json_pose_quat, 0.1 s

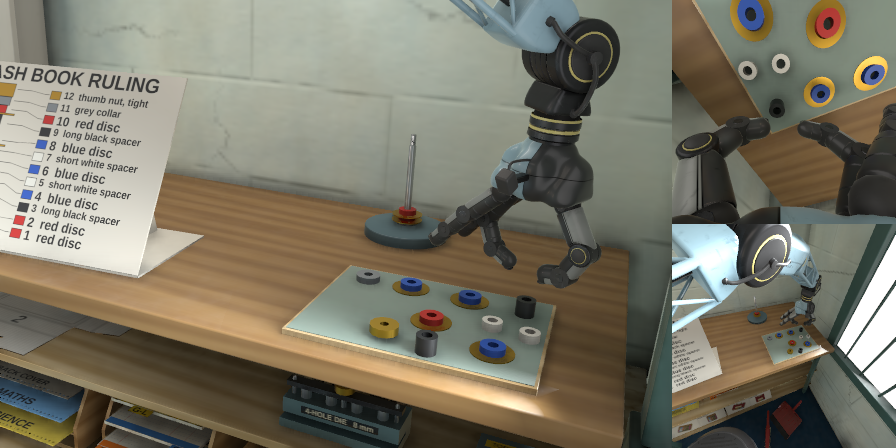R 700 -602 65, 1 5 -100, 12 99 5, 33, tips 0 -29 158, 30 125 157, 0 27 160, -30 125 157. Base. Camera -73 -927 385, 73 61 -32, 65 -76 5
{"arm": {"position": [0.700, -0.602, 0.065], "rotation": [0.003, 0.062, 0.998, 0.025], "gripper": 0.033, "thumb": [0.000, -0.029, 0.158], "index": [0.030, 0.125, 0.157], "middle": [0.000, 0.027, 0.160], "ring": [-0.030, 0.125, 0.157]}, "base": [0.000, 0.000, 0.000]}

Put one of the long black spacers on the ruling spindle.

{"arm": {"position": [0.696, -0.610, 0.046], "rotation": [0.004, 0.061, 0.998, 0.022], "index": [0.030, 0.124, 0.157], "ring": [-0.030, 0.124, 0.158]}}
